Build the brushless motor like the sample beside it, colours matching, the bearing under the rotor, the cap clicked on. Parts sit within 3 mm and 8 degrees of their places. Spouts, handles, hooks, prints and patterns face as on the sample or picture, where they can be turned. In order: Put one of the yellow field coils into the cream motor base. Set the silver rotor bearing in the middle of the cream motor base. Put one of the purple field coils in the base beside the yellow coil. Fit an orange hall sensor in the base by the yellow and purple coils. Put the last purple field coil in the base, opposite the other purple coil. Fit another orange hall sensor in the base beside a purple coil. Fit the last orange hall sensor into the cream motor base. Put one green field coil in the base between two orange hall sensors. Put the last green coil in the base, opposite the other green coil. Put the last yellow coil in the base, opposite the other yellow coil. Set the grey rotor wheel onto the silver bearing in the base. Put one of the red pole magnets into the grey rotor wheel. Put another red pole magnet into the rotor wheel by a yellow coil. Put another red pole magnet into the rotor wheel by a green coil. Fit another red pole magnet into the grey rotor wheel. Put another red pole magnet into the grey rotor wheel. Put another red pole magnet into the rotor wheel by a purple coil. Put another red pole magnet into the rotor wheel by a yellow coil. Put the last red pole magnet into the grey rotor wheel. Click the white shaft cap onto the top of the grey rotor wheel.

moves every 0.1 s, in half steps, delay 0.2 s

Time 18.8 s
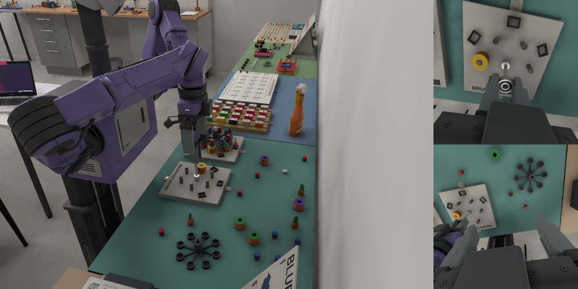C532 R483610425500600500474500404094e422565368 L478657473500600500473500404022e453543528

L500506500e511504502
L500512500e518506502
L499516498e522508500
L500524500e518508490
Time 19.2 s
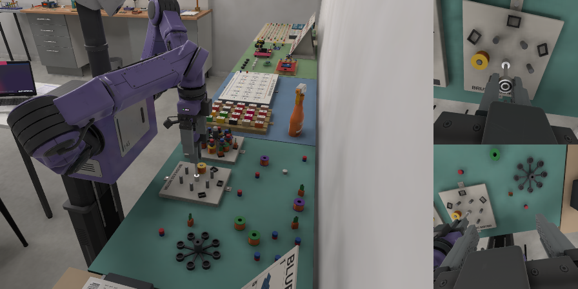C532 R482610425500600500474500404094e422566368 L478657473500600500472500404022e453543528

L500530500500498500500e516510481
L498540501
L500546500
L498554501
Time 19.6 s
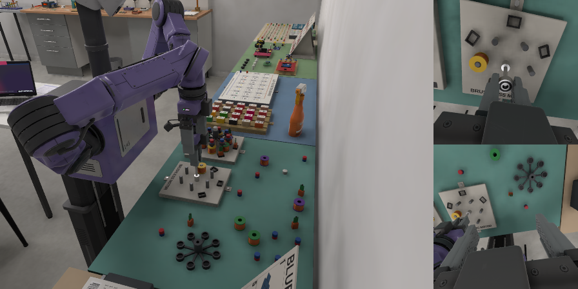C532 R482609425500600500474500404094e422565368 L478661473500600500473500404022e457545526

L498558501
L498554501
L500546500
L498530501
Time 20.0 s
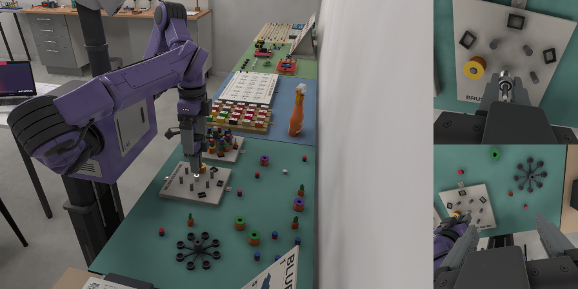C532 R482610425500600500474500404094e422566368 L478670473500600500473500404022e460548519

hold
L498508501
hold
hold
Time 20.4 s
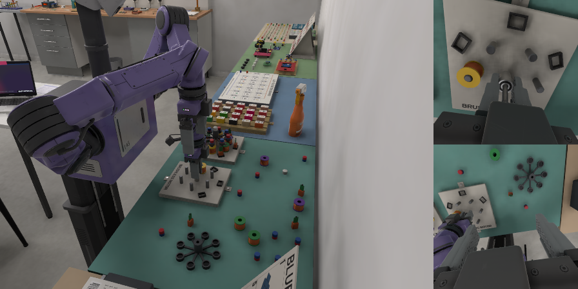C532 R482610425500600500474500404094e422566368 L478674473500600500473500404022e461549517

L500504500
L500502500500500500510
L500500500
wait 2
L498496501
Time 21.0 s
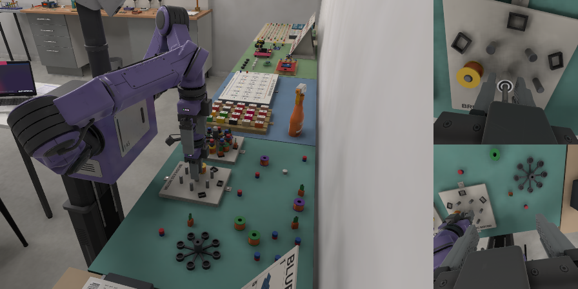C532 R482610425500600500474500404094e422566368 L478674473500600500473500404032e461549517

L498476501
L498454501
L500432500
L503424498
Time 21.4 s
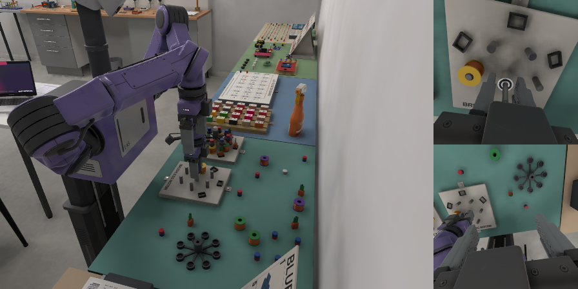C532 R483610425500600500474500404094e422566368 L478670473500600500473500404032e460548520

L526430489499502498500
L557448478499506496500
L592476464497508492500e538518496
L616498454496510491500
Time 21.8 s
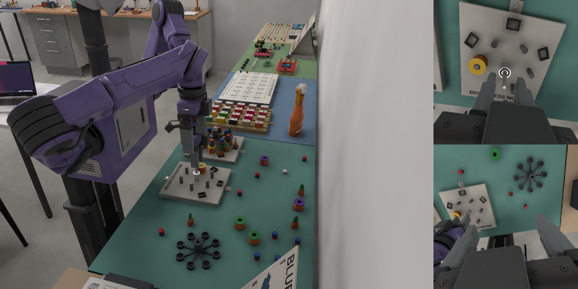C532 R482609425500600500474500404094e422566368 L482658471501600499472499404032e457545527

L630514450496510491500
L635520449497512488519
L635522449497512488500
L633522450494512487500
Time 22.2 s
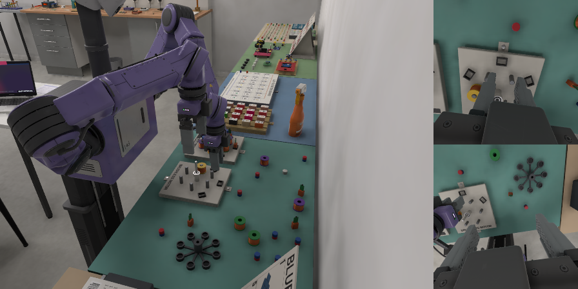C532 R483610425500600500474500404094e422566368 L503659463506600497466499406044e468551522

L633522450494510487500e565566468
L635522449494510487500e563572469
L635522449494510487500e562578467
L635522449494512487500e558586465
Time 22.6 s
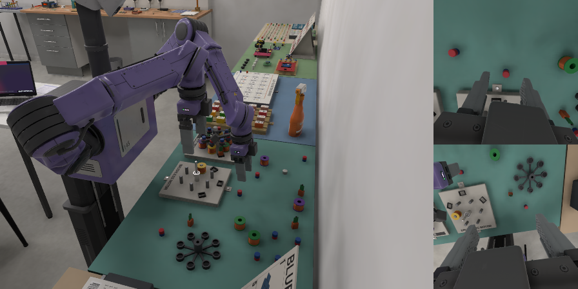C532 R482610425500600500474500404094e422566368 L526663454512599494460499408051e479562516

L634522447495512486500e553596461
L631524447495512486500
L623530450494510487500
L610536456494510487500
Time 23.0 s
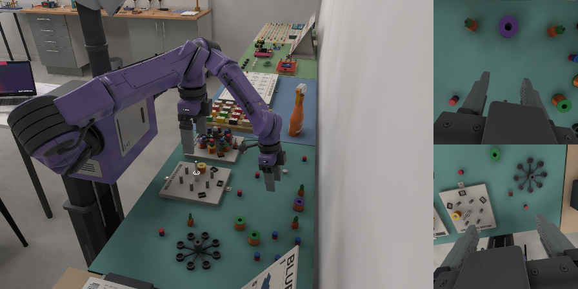C532 R482610425500600500474500404094e422565368 L546666447517598490454499411051e487574511

L581540469495508489500
L550538480
L522526490
hold
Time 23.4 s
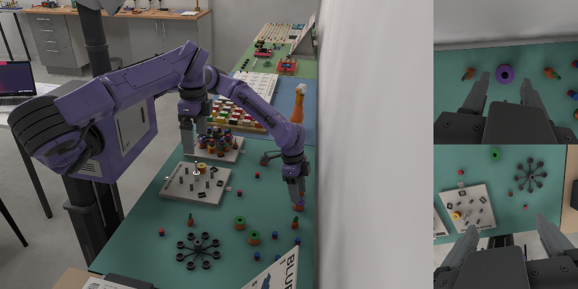C532 R483610425500600500474500404094e422565368 L564672440522597487450500414051e493595504

hold
hold
hold
L497512499
L496524501
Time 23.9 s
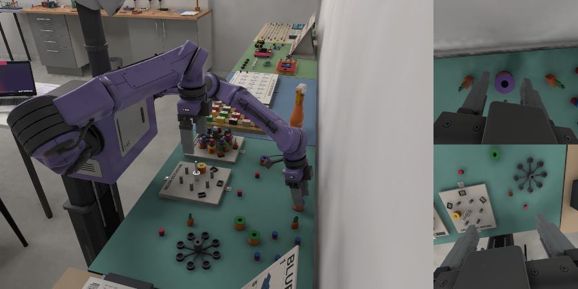C532 R482610425500600500474500404094e422565368 L566674439523596486449500414051e493600502

L496536501
L498536501
L498524501
L500512500499500498500
